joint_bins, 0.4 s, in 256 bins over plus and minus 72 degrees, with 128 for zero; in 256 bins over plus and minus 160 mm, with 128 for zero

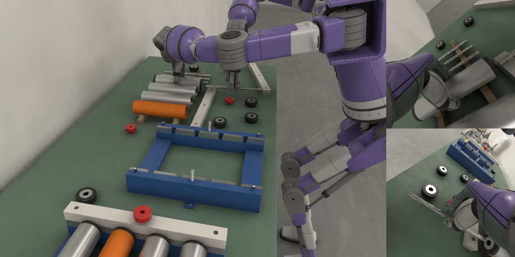R joints 130 38 -119 122 -88 30 168, 384 -2 845, 0 0 -100, 0 100 0, 5, tips 15 37 124, 24 57 125, 6 57 125, -10 43 56. L joints 108 16 -83 54 110 -65 -62, 606 -4 845, 0 0 -100, 2 100 0, 42, tips 14 -17 125, 20 -74 125, 3 -74 126, -12 -74 122. Torso joints 367. Base. Camera 299 1169 1345, 18 -84 -51, -98 -21 1

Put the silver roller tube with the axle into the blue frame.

128 128 128 127 125 127 130 0 128 128 128 128 128 128 128 128 128 128 128 128 128 128 128 128 128 128 128 71 128 128 128 128 128 128 128 128 128 128 128 128 128 128 128 128
